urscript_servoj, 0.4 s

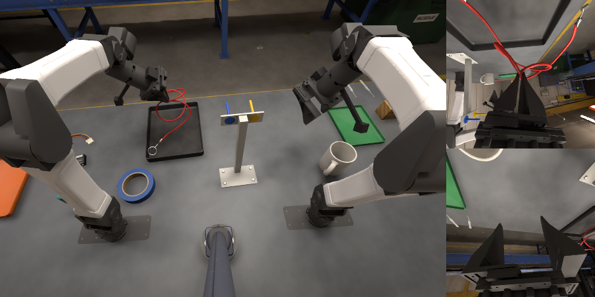R joints -4 -11 104 71 80 -34, 311 -309 167, 29 16 -94, -53 85 -2, 75. L joints 11 8 95 55 51 -79, 430 153 149, 17 -68 -72, 97 -3 25, 6. Camera -90 -4 632, 55 -3 -84, -6 -100 0
servoj([-0.0624, -0.1966, 1.8096, 1.2375, 1.3900, -0.5949]) # right
rq_move(1) # right
servoj([0.1880, 0.1478, 1.6550, 0.9529, 0.8826, -1.3718]) # left
rq_move(236) # left

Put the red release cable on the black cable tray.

servoj([0.2529, 0.1059, 1.8700, 0.7949, 0.9305, -1.2373]) # left
rq_move(255) # left
